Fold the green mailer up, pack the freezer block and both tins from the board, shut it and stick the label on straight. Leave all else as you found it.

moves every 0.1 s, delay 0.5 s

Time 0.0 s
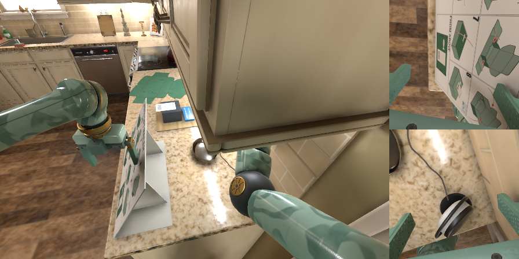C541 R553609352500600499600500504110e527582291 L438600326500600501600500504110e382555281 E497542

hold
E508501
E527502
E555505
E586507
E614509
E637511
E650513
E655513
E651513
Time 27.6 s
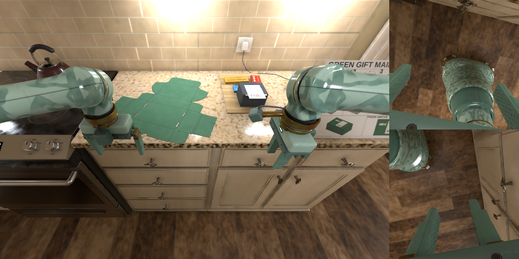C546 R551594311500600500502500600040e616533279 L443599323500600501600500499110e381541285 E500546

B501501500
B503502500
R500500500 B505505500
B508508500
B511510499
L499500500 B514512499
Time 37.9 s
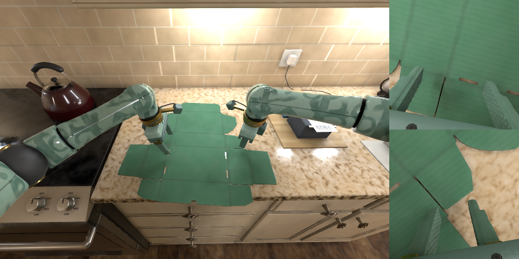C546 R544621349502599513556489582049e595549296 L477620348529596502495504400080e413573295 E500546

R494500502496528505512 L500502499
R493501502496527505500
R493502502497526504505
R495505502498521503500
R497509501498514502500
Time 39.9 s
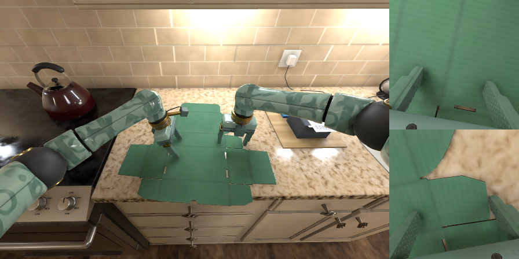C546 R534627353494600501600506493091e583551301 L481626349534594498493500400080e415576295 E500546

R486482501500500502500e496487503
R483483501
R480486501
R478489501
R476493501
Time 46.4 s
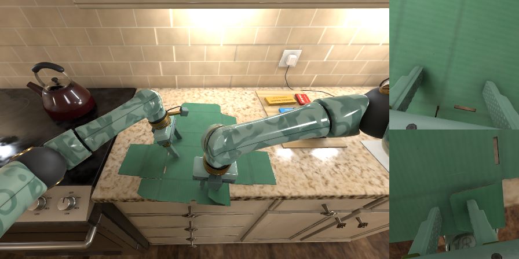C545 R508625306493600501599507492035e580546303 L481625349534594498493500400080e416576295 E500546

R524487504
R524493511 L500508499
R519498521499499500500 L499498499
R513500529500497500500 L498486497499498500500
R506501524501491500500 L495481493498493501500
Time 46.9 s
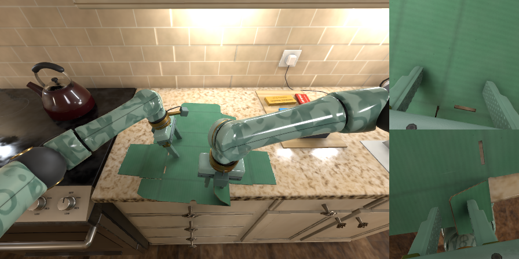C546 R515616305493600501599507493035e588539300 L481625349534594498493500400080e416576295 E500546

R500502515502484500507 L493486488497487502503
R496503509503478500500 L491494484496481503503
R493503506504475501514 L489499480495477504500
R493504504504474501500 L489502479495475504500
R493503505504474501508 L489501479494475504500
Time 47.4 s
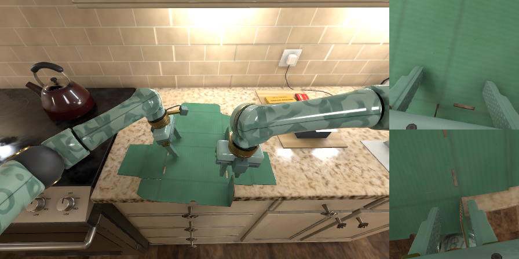C546 R524614314492600501600508497035e595539296 L480621347534594498496499400080e412574295 E500546

R492503505504474501500 L489501478494475504500
R492503504504474501509 L488502479494475504503
R492503504503474501500 L488502479494475504500
R493503505503474501508 L489502478494476504500
R493503504504474501500 L489502478494476504500
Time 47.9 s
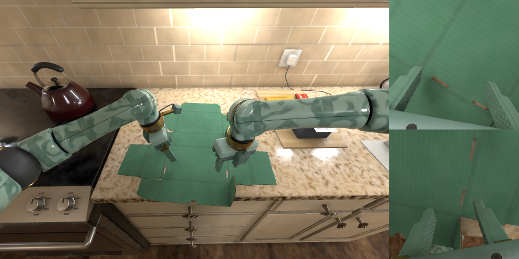C546 R521616320490599503589508545058e594543297 L474619337526596504541492409083e402572291 E500546

R493503504504474501509 L488501478494475504500
R493503504503474501500 L488501478494475504500
R493503504503475501508 L489502478494475504504
R493504504503477501500 L489502478495475505500e492497496
R494506503503480501508 L489502479495477504500
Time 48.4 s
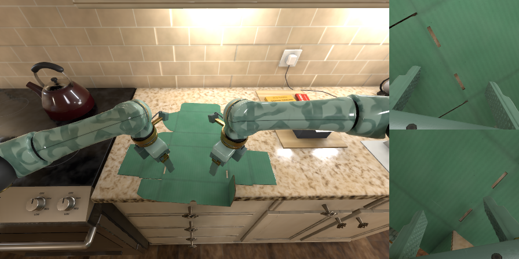C546 R517618322486599503559506580075e592548298 L469620326518598505576489436086e395569288 E500546

R497511502502488501500 L492506485496484503500
R499514500501495500500 L496510491497491502500
R500513500501498500500 L499511496498496501500
R500511500 L500509499
R500506500 L500506499
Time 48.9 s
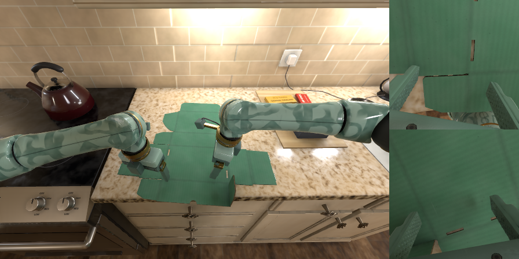C546 R514620324483599501516501599100e589552298 L462621314509600502598492479090e390566286 E500546

hold
L500502499500500499500
hold
hold
R500505500 L503502499
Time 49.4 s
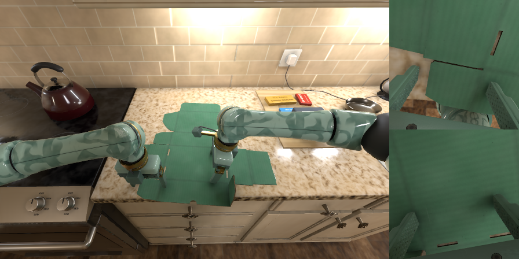C546 R513626325483598501507500600100e588556298 L460626311506600499600494493090e390567285 E500546

R500508500 L506501498
R500508500 L509501498
R500508500 L510501499
L510500499
L509499499
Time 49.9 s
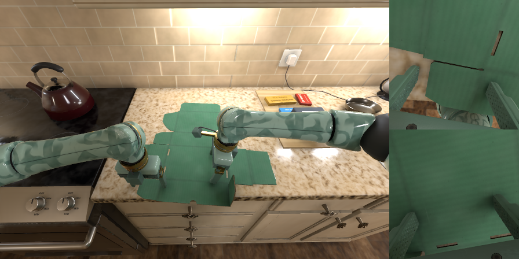C546 R513626325482598501507500600100e588556298 L461626311506600500600494493091e390568286 E500546

L507494500
L507487500
L509483499
L511482499
L514482499500501498507
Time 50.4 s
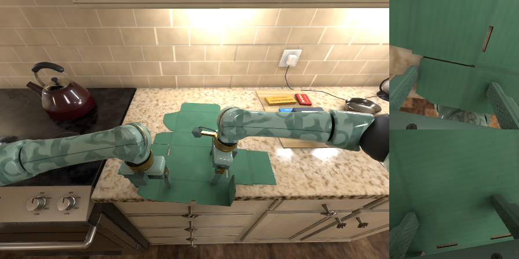C546 R513626325483599501507500600100e588556298 L464626310506600500600494493093e393568288 E500546

L517483499
L520486499
L521489499
L524493499
L526497499
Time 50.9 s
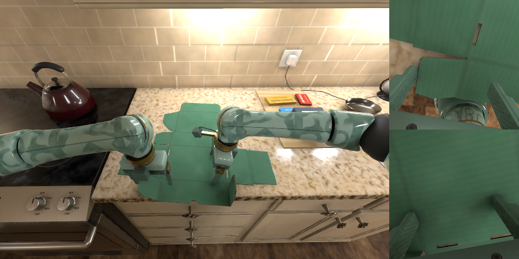C546 R513626325483599501507500600100e588556298 L467617310505600500600495493092e395562291 E500546

L526503499e518509506
L524509499499501497490e516515503
L517519499
L511528500499501496462
L503535501
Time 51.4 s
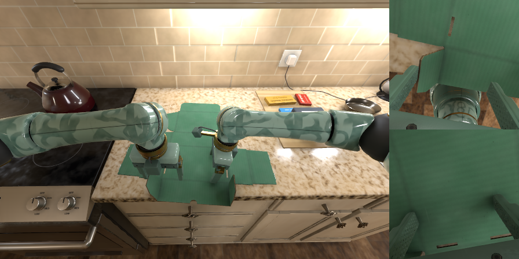C545 R513626326483598501507500600100e588556298 L478609310504600500600496493091e404557298 E500546

L500531501499500496487
L502521500
L502516500
L501509500
L499502500
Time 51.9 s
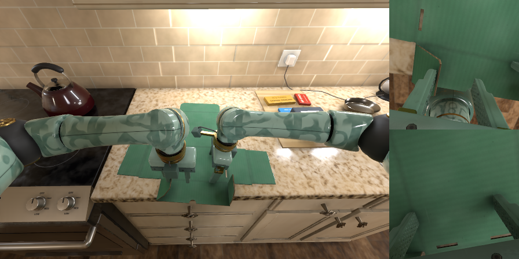C546 R513626325482598501507500600100e588556298 L485618309504600500600495492048e411564299 E500546

L495491501
L489480501
L482476502
L478480503
L477487509
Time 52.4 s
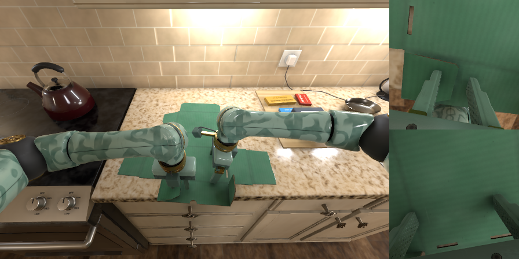C546 R513626325483598501507500600100e588556298 L485624309507600500599493492035e411569297 E500546

L478494516
L482499525e491501495
L484502532e497503497
L478505531e493503495
L470508526501500501514
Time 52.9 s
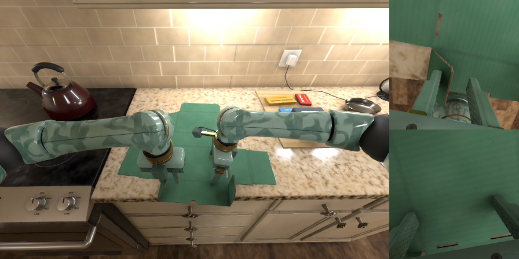C546 R513626325483598501507500600100e588556298 L476614311507600500599493492035e401561296 E500546

L463510523
L460510521500500501518
L459511520
L461512519501500501515
L471513515
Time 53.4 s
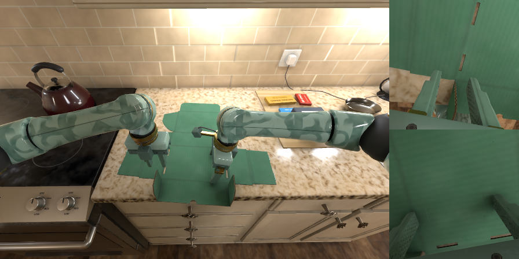C546 R513626325483598501507500600100e588556298 L461616326506600500599494492049e396562292 E500546

L482515509500500501505
L492513505
L499511501
L500506500
hold
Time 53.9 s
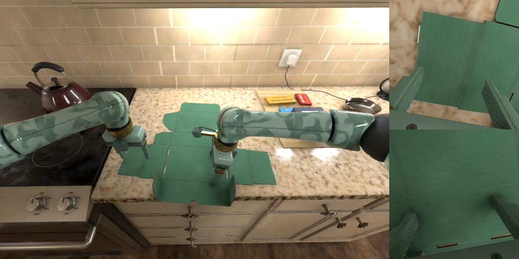C546 R513626325483599501507500600100e588556298 L442623336505600500600495492083e388564286 E500546

hold
L504501500
L507501499
L509500498500500499500
L509499498500500500500
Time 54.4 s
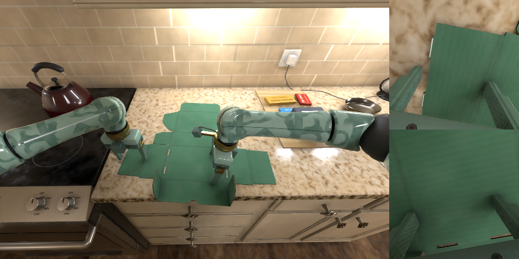C546 R513626325483598501507500600100e588556298 L440626337504600500600496492083e388565285 E500546

L506497499500500507500
L506494499500500513500
L508489499501500512500
L509486499501500507500
L512483498500500499500
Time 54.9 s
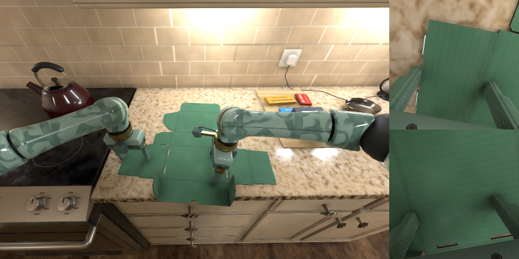C546 R513626325483599501507500600100e588556298 L443626336501600500600499492084e390565286 E500546

L516480498499501493500
L519480498499501490500
L522482498499500488500
L524485498498500487500
L523489498498500487495
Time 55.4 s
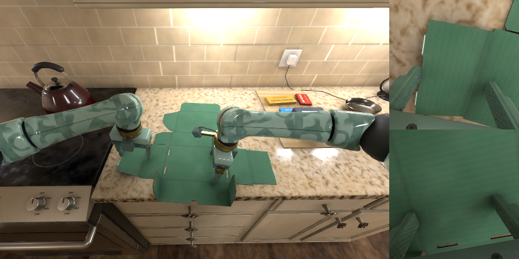C546 R513626325483599501507500600100e588556298 L445619336487599502599514493085e395560292 E500546

L504498499499500491500
L484506502499500495489e486509487
L478507506
L484505512500500499504
L499502524
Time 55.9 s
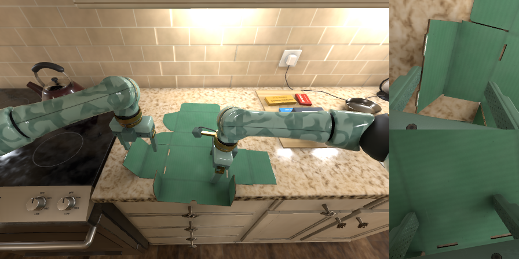C546 R513626325483599501507500600100e588556298 L454609335504600500600496492081e394557293 E500546

L512502534500500500505
L518503537
L522506536501500501507
L527514528
L530521519501500501503
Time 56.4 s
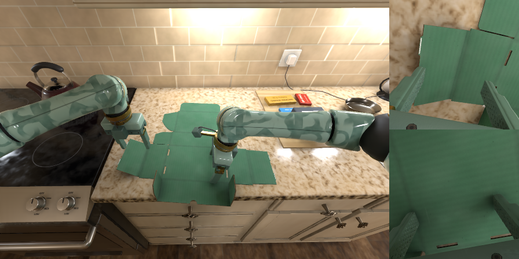C546 R513626325483598501507500600100e588556298 L449611343508600499599492492080e392559291 E500546

L524524511
L516523506
L508518503
L503513501
L500507500
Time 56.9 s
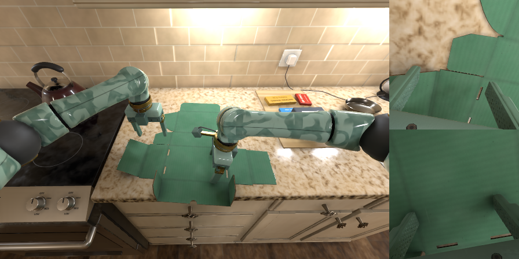C546 R513626325483598501507500600100e588556298 L461617357507600499599493492090e413562301 E500546

hold
hold
L500503501
L500504501
hold
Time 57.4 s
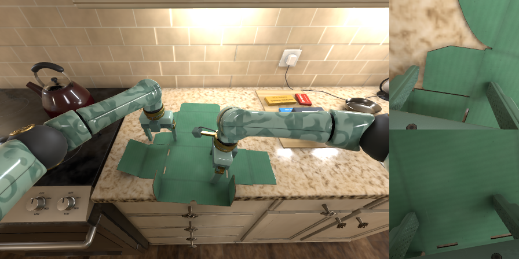C546 R513626325483598501507500600100e588556298 L465626358506600499599494492090e419566301 E500546

hold
R500509500 L503503500
L507502499500501498500
L510500498500502498500
L511499498
L507493500
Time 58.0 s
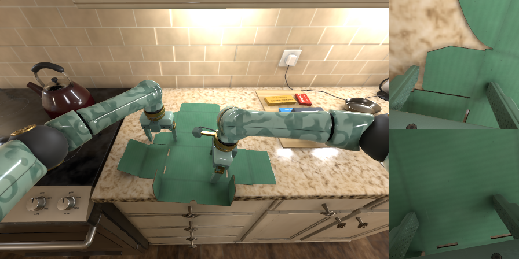C546 R513626325483598501507500600100e588556298 L465626358505600500600495492090e419566301 E500546

L508487499499501498500
L509483499
L511482499
L515482498
L517484498
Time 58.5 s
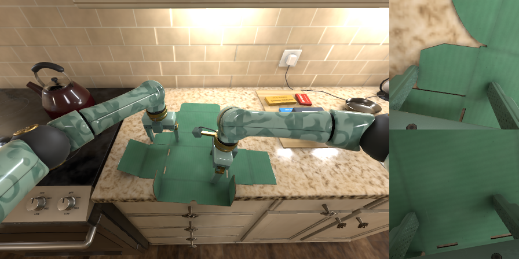C546 R513626325483599501507500600100e588556298 L468625358505600500599495491092e420565301 E500546

L520486497
L523489497
L525493497
L526497497
L525503496
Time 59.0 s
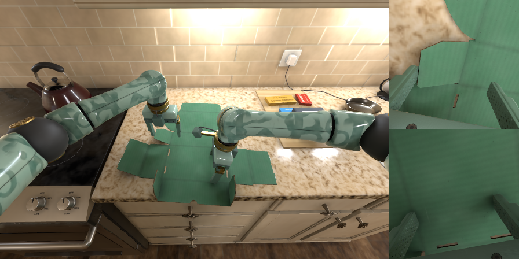C546 R513626325483599501507500600100e588556298 L471615358505600500599495490092e422560303 E500546

L524510496499500497487
L519520497
L511528498499500497465
L501534498
L501527500500500498487
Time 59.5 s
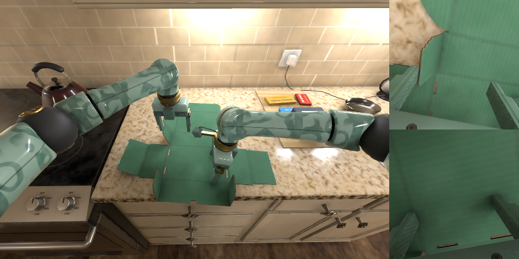C546 R513626325483598501507500600100e588556298 L483609357504600500599496490090e430557306 E500546

L503520500500500499500
L503516500
L501509501
L499502501
L494491501
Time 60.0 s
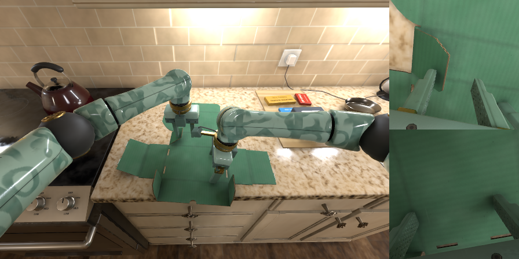C546 R513626325483598501507500600100e588556298 L488619355506600500599494490036e435562304 E500546

L488479502
L480475503
L476480503499500500500
L476490507496500502500
L479499512494500503500
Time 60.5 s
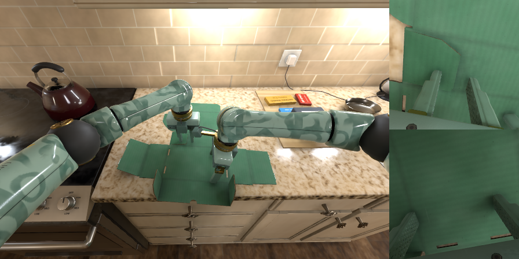C546 R513626325483598501507500600100e588556298 L489624355506600499599494489034e435564304 E500546

L485504514493500504500
L491506516493500505500
L493506514493500505500
L496504507495500503500
hold
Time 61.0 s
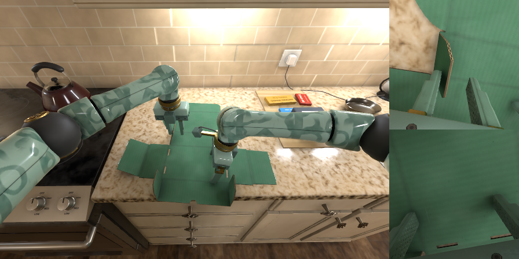C546 R513626325483598501507500600100e588556298 L477614358505600496599495490034e429559305 E500546

hold
L499500502501500501495
hold
hold
L500501500500500500470
